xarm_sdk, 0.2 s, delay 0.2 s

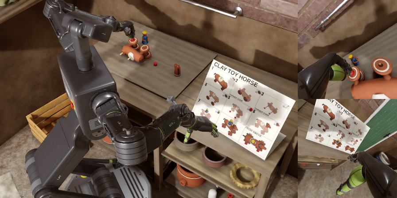R 353 -348 197, 0 0 -100, 100 0 0, 96, tips 15 -12 123, 21 106 124, 4 106 125, -13 107 122, -28 104 102. L 414 530 122, 25 9 -96, -81 -52 -26, 0, tips 15 -44 124, 23 -53 125, 6 -51 125, -10 -41 61, -21 -40 55. Base. Camera -204 -1163 1359, 28 66 -70, 91 -41 -3
right.set_servo_cartesian([353.1, -348.0, 196.6, -180.0, -0.1, 90.0])
right.set_gripper_position(850)
right.move_thumb(15.0, -12.0, 123.1)
right.move_index(21.1, 105.6, 124.2)
right.move_middle(4.0, 106.3, 125.3)
right.move_ring(-12.5, 106.7, 121.6)
right.move_little(-28.1, 104.4, 102.2)
left.set_servo_cartesian([414.0, 529.9, 122.3, -164.6, -3.1, -58.4])
left.set_gripper_position(0)
left.move_thumb(15.4, -44.0, 124.4)
left.move_index(23.3, -52.9, 125.5)
left.move_middle(6.1, -50.7, 124.6)
left.move_ring(-10.0, -40.9, 61.1)
left.move_little(-21.4, -40.1, 55.1)
base.move(0.0, 0.0, 0.0)

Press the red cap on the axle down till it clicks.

right.set_servo_cartesian([353.0, -347.1, 197.3, -180.0, -0.1, 90.0])
left.set_servo_cartesian([412.7, 529.7, 125.7, -164.8, -3.2, -58.4])
left.set_gripper_position(197)
left.move_thumb(15.4, -26.5, 124.2)
left.move_index(24.6, -67.6, 126.3)
left.move_middle(6.2, -66.1, 125.1)
left.move_ring(-10.0, -39.9, 65.2)
left.move_little(-21.4, -40.1, 58.2)
base.move(0.2, -0.1, 0.0)
